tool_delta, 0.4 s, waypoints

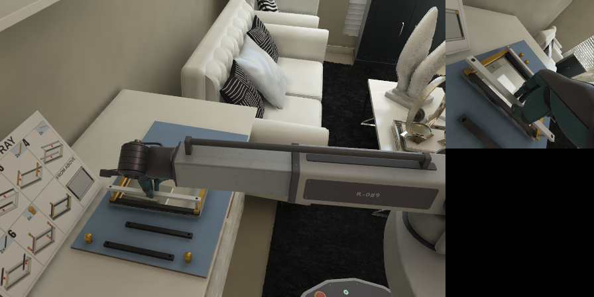R -184 750 733, 7 100 -4, 6 3 100, 11, tips 16 35 121, 23 62 123, 6 60 123, -8 29 69, -17 30 61. Base. Camera 839, 1 63 78, 100 -2 0

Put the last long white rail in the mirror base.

R501501507500500500489t499507498i500498500m501497498r500500499l500500502 B500500500
